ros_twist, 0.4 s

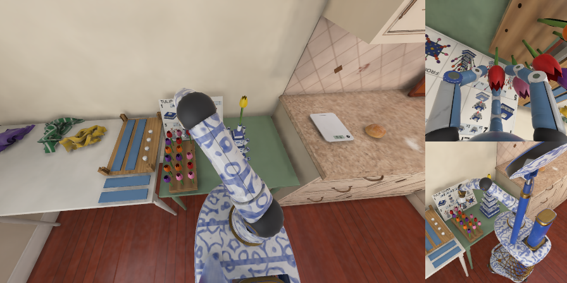R 566 252 184, 15 9 -98, -2 100 9, 37, tips 0 -27 147, 23 13 146, -23 13 147. Base. Camera 12 146 867, 57 -4 -82, -7 -100 0

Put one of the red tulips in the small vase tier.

twist: {linear: {x: -0.001, y: 0.001, z: 0.005}, angular: {x: 0.00, y: 0.00, z: 0.00}}
gripper: {position: 0.014}
thumb: {thumb_x: 0.000, thumb_y: 0.007, thumb_z: -0.004}
index: {index_x: -0.011, index_y: -0.007, index_z: -0.006}
middle: {middle_x: 0.011, middle_y: -0.007, middle_z: -0.009}
cmd_vel: {linear: {x: 0.000, y: 0.000}, angular: {z: 0.000}}
